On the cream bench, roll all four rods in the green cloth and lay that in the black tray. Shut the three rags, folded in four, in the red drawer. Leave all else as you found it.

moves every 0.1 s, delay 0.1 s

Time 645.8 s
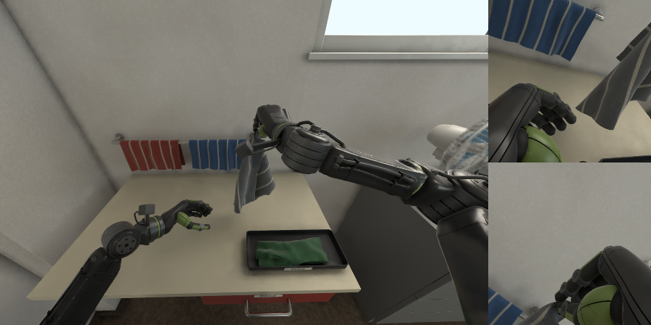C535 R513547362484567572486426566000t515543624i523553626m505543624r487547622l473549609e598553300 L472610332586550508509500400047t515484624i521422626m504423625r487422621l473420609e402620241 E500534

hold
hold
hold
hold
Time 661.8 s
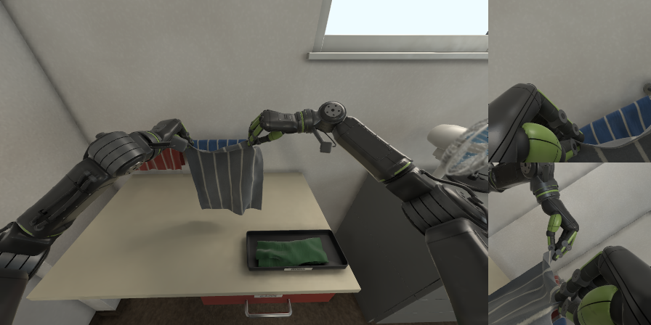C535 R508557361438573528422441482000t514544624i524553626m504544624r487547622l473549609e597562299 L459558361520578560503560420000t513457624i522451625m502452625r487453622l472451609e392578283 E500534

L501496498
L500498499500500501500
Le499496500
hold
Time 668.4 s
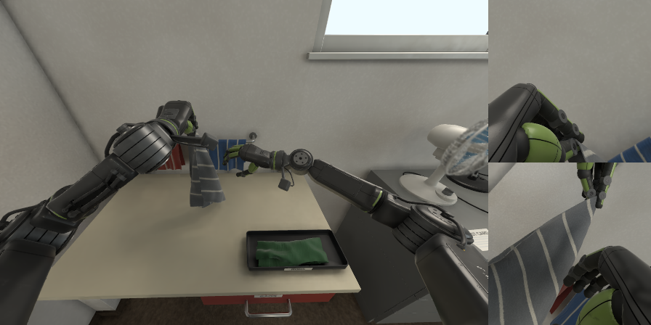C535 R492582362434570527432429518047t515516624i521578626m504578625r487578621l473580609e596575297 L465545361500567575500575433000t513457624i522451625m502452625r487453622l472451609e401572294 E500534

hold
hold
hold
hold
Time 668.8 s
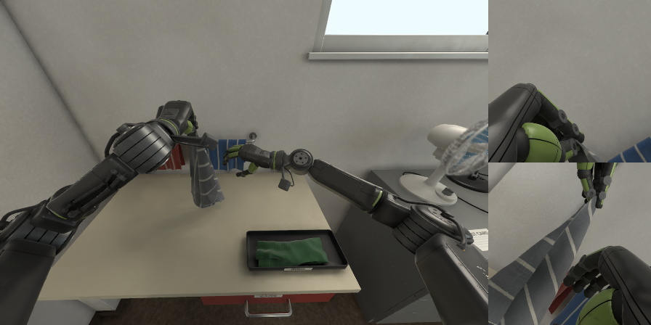C535 R492582362434570527432429518047t515516624i521578626m504578625r487578621l473580609e596575297 L465545361500567575500575433000t513457624i522451625m502452625r487453622l472451609e401572294 E500534

hold
hold
hold
hold
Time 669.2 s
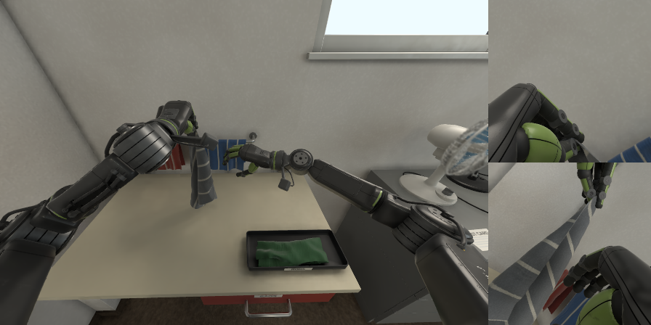C535 R492582362434570527432429518047t515516624i521578626m504578625r487578621l473580609e596575297 L465545361500567575500575433000t513457624i522451625m502452625r487453622l472451609e401572294 E500534

R506496498499502501500
R513493497498504501500
R521489496498507501500
R527487495497510501500
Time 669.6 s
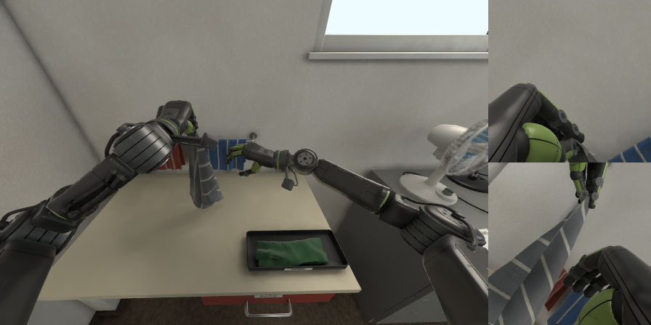C535 R496580361435570528433429522047t515516624i521578626m504578625r487578621l473580609e599573296 L465545361500567575500575433000t513457624i522451625m502452625r487453622l472451609e402572294 E500534

R528490494495513501500
R523496492494514501500
R514499491494512501500
R510500493495509501500
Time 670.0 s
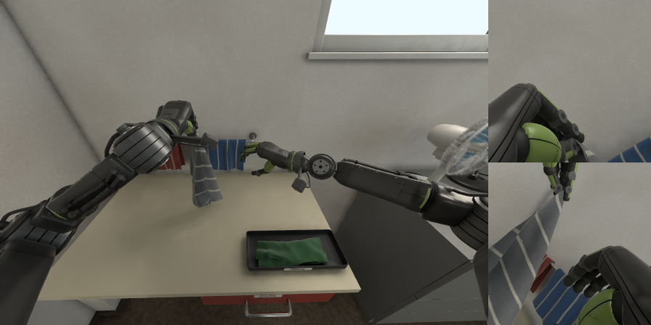C535 R507577359440572536440430540047t515516624i521578626m504578625r487578621l473580609e610559290 L465544361500566575500575434000t513457624i522451625m502452625r487453622l472451609e401572294 E500534

R509502495496507501500
R509503496496508500500
R511505495495511500500
R514507494493514500500
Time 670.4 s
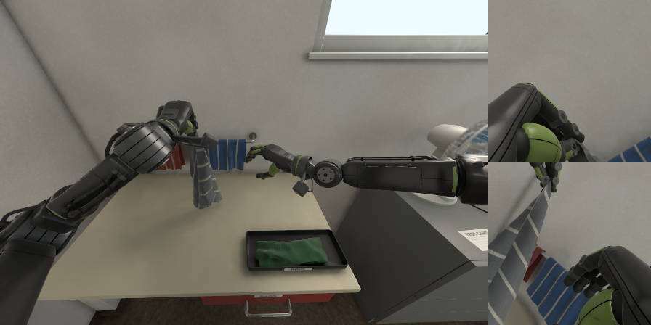C535 R511578358443573538447432551047t515516624i521578626m504578625r487578621l473580609e610535287 L465545361500567575500575433000t513457624i522451625m502452625r487453622l472451609e401572294 E500534

R514510492491515500500
R512511492490515500500
R508511492488514502500
R505511492487512504500
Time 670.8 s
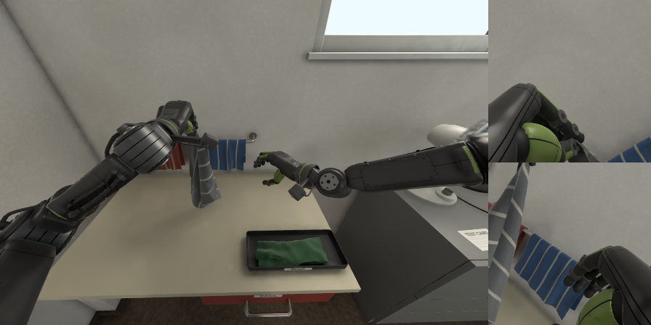C535 R517583355451578540462440570047t515516624i521578626m504578625r487578621l473580609e604520285 L465545361500566575500575434000t513457624i522451625m502452625r487453622l472451609e401572294 E500534

R503511493487510506500
R502509494487508509500
R501508494488507511500
R501508495489506512500e503507503
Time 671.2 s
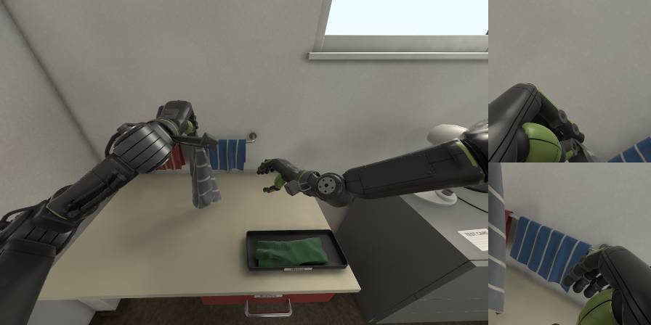C535 R518588352447579532480452585047t515516624i521578626m504578625r487578621l473580609e601516285 L465545361500567575500575433000t513457624i522451625m502452625r487453622l472451609e401572294 E500534

R501508495489506512500e502506503
R501508495489506512500e503507503
R501507495490507513500e504509503
R501507496490507514500e506514503
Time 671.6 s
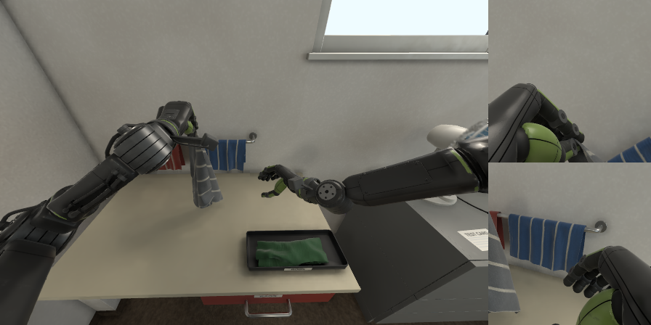C535 R518592350436573524496465594047t515516624i521578626m504578625r487578621l473580609e602520286 L465545361500567575500575433000t513457624i522451625m502452625r487453622l472451609e401572294 E500534

R501508495492507514500
R501508495494507515500
R500508495496507516500
R500509495497507516500
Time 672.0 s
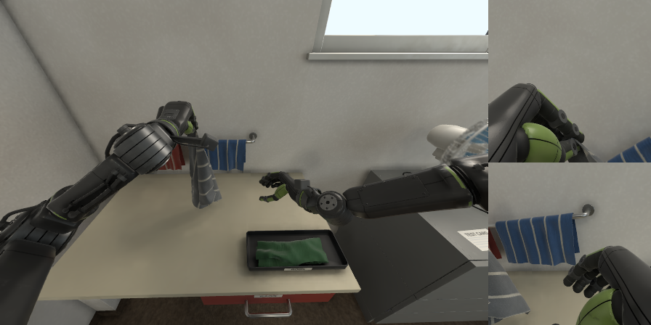C535 R518595348424560525513477596047t515516624i521578626m504578625r487578621l473580609e606528287 L465545361500567575500575433000t513457624i522451625m502452625r487453622l472451609e401572294 E500534

R500508495498507516500
R499508495499508516500e510538501
R498508495500508516500e509542500
R499508495500508516500
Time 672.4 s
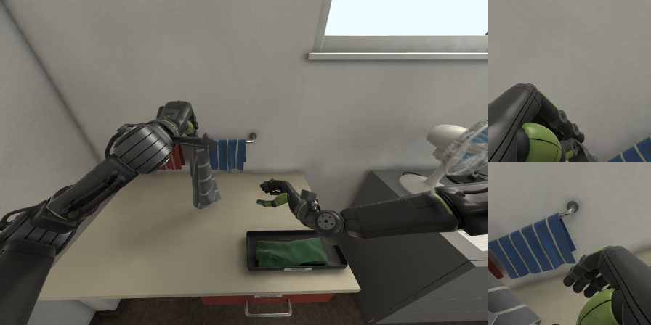C535 R517599347415541533529485595047t515516624i521578626m504578625r487578621l473580609e611543288 L465545361500567575500575433000t513457624i522451625m502452625r487453622l472451609e401572294 E500534

R499507496500508516500
R498506496500508517500
R497506496500507515500
R497505496501506513500
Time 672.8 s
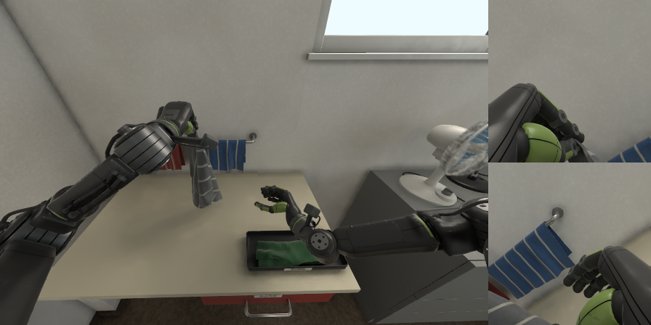C535 R517601346412519543543494590047t515516624i521578626m504578625r487578621l473580609e612558289 L465545361500567575500575433000t513457624i522451625m502452625r487453622l472451609e401572294 E500534

R497503497501505510500
R498502498500504507500
R499501499500502504500
hold
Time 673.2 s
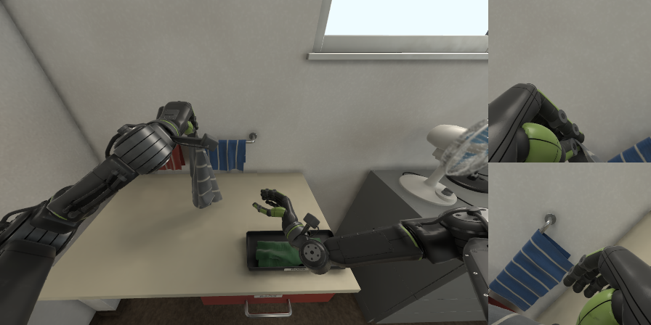C535 R516603345413507549550500587047t515516624i521578626m504578625r487578621l473580609e609567290 L465545361500567575500575433000t513457624i522451625m502452625r487453622l472451609e401572294 E500534

R500499499
hold
hold
hold
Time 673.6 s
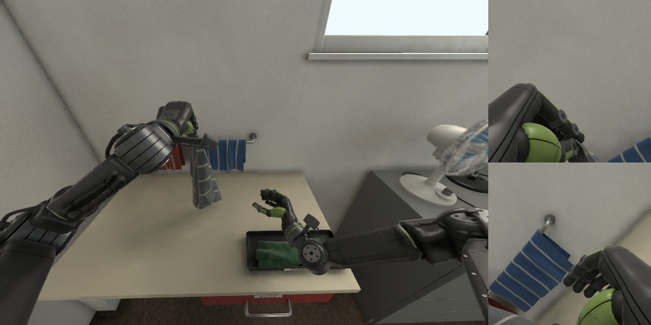C535 R516603345413507549550500587047t515516624i521578626m504578625r487578621l473580609e609567290 L465545361500567575500575433000t513457624i522451625m502452625r487453622l472451609e401572294 E500534

hold
hold
hold
hold
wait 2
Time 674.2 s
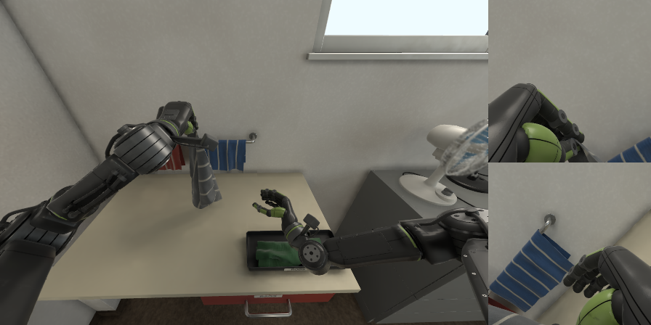C535 R516603345413507549550500587047t515516624i521578626m504578625r487578621l473580609e609567290 L465545361500567575500575433000t513457624i522451625m502452625r487453622l472451609e401572294 E500534

hold
hold
hold
hold
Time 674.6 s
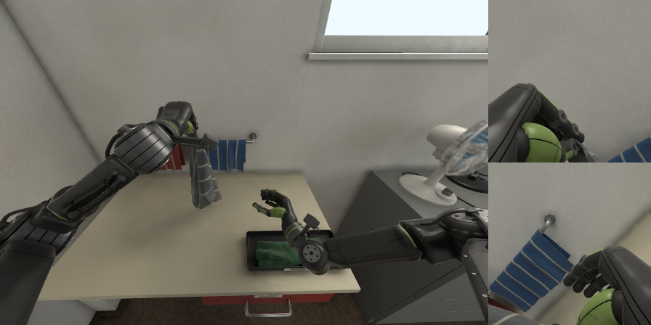C535 R516603345413507549550500587047t515516624i521578626m504578625r487578621l473580609e609567290 L465545361500567575500575433000t513457624i522451625m502452625r487453622l472451609e401572294 E500534

hold
hold
hold
hold
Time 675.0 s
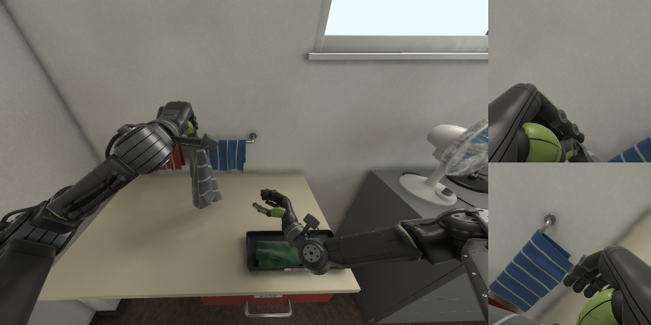C535 R516603345413507549550500587047t515516624i521578626m504578625r487578621l473580609e609567290 L465545361500567575500575433000t513457624i522451625m502452625r487453622l472451609e401572294 E500534

hold
L500498499500501500500
L500498499500502500500
L499499499500504500500
L499499499500507500500
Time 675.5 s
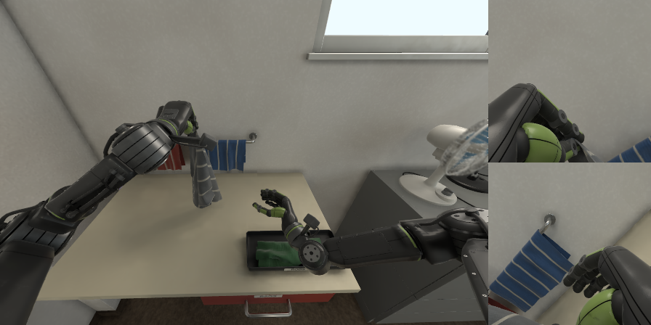C535 R516603345413507549550500587047t515516624i521578626m504578625r487578621l473580609e609567290 L465545361502567575499575433000t513457624i522451625m502452625r487453622l472451609e401572293 E500534

L498499499500508500500
L498499499500509500500
L499499499500509500500
L499499499500509500500
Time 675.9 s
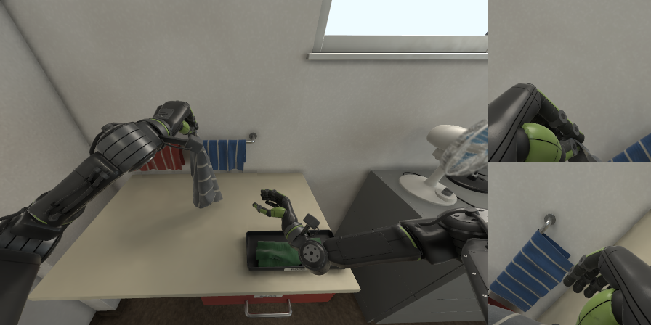C535 R516603345413507549550500587047t515516624i521578626m504578625r487578621l473580609e609567290 L465545361511567573490574434000t513457624i522451625m502452625r487453622l472451609e396573290 E500534

L499499499500509500500
L499499499500509500500
L499498499500509500500
L498498499500509500500
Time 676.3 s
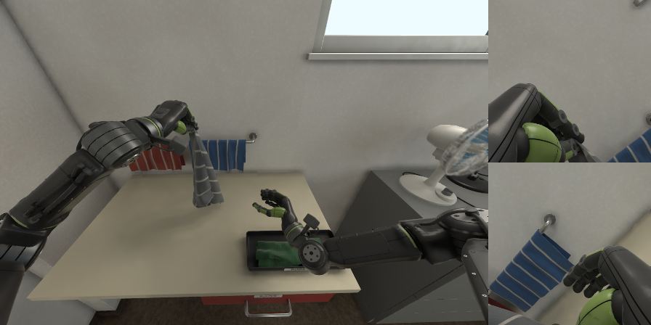C535 R516603345413507549550500587047t515516624i521578626m504578625r487578621l473580609e609567290 L465545361521567571482574436000t512457624i522452625m502452625r487453622l472451609e392573285 E500534

L499499499500509500500
L499499499501507500500
L500498499501505500500
L500498499500504500500
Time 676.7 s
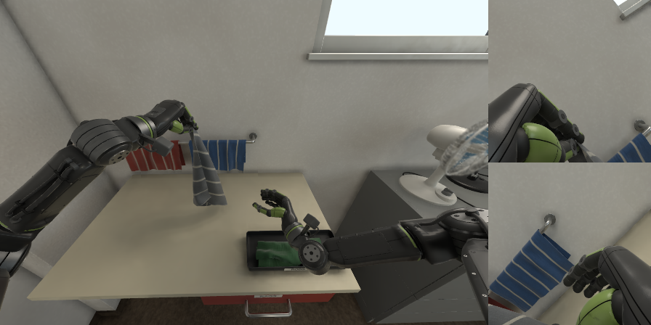C535 R516603345413507549550500587047t515516624i521578626m504578625r487578621l473580609e609567290 L465545361529567569474575438000t512457624i522452625m502452625r487453622l472451609e388572282 E500534

hold
hold
hold
hold
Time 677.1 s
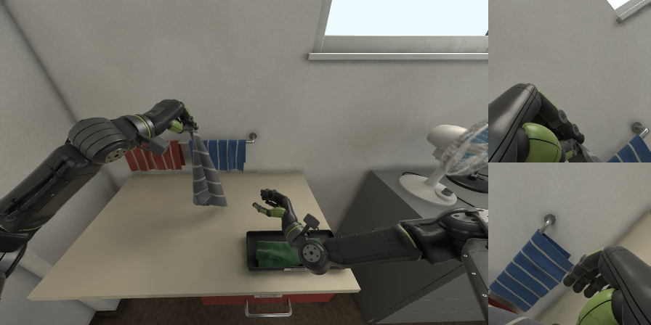C535 R516603345413507549550500587047t515516624i521578626m504578625r487578621l473580609e609567290 L465545361531567568473574439000t512457624i522452625m502452626r487453622l472451609e388572281 E500534

hold
L501499498
hold
hold
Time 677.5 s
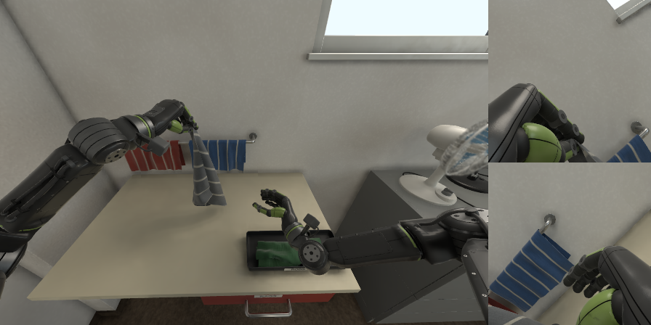C535 R516603345413507549550500587047t515516624i521578626m504578625r487578621l473580609e609567290 L465545361531567568473574439000t512457624i522452625m502452626r487453622l472451609e388572281 E500534

hold
hold
hold
hold
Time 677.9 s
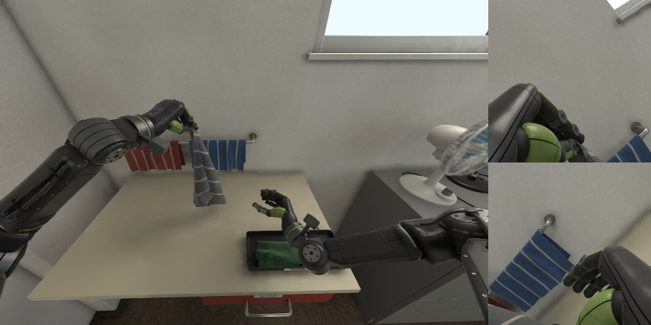C535 R516603345413507549550500587047t515516624i521578626m504578625r487578621l473580609e609567290 L465545361531567568473574439000t512457624i522452625m502452626r487453622l472451609e388572281 E500534

hold
hold
R499499499
R490498500500496501500
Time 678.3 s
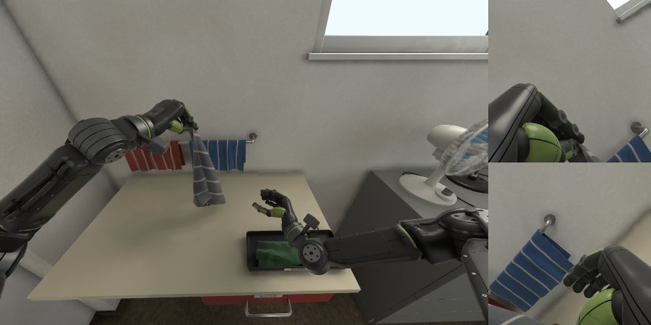C535 R516603345413507549550500587047t515516624i521578626m504578625r487578621l473580609e609567290 L465545361531567568473574439000t512457624i522452625m502452626r487453622l472451609e388572281 E500534

R475498501500489501500
R460498501501483500500
R454499499500481500500e481504514
R460499497500484499500e484505511 Le498497499
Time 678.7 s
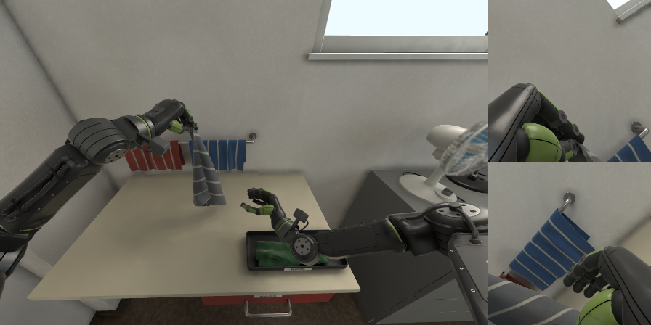C535 R502602345406506532533500595047t515516624i521578626m504578625r487578621l473580609e605567294 L465545361531567568473574439000t512457624i522452625m502452626r487453622l472451609e387572281 E500534

R476500497500490499500e490504506
R491499498 L501498498
R500499498500499500500
hold
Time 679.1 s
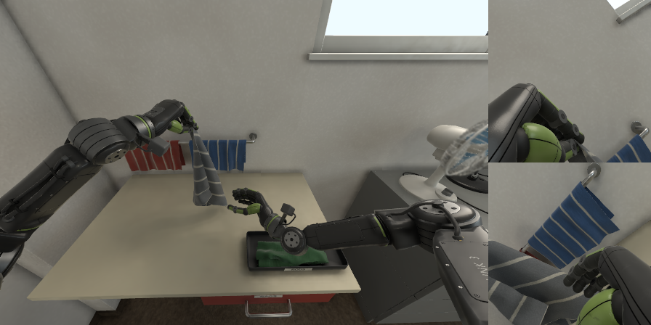C535 R493603344402507520520500598047t515516624i521578626m504578625r487578621l473580609e600569297 L465545361531567568473574439000t512457624i522452625m502452626r487453622l472451609e387571280 E500534

R501499499
hold
hold
hold
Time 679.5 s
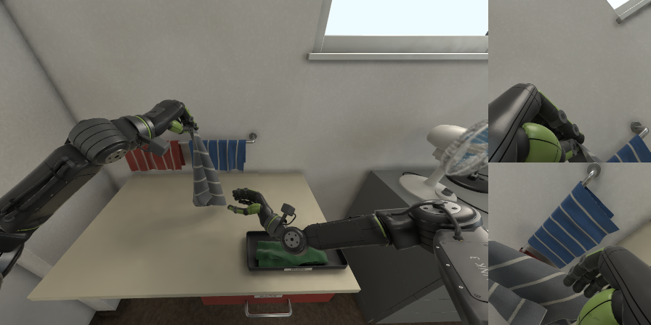C535 R493603344402507520520500598047t515516624i521578626m504578625r487578621l473580609e600569297 L465545361531567568473574439000t512457624i522452625m502452626r487453622l472451609e387571280 E500534

hold
hold
hold
hold
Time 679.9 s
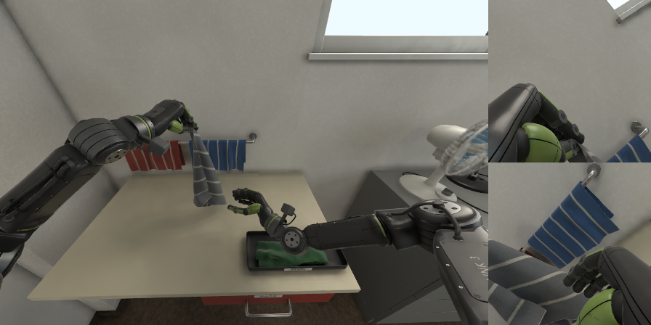C535 R493603344402507520520500598047t515516624i521578626m504578625r487578621l473580609e600569297 L465545361531567568473574439000t512457624i522452625m502452626r487453622l472451609e387571280 E500534

hold
hold
hold
Rt500501501i500498500m500499500r500499500l500499500
R499498501500498500500t500505501i500495500m500495500r500495500l500496500
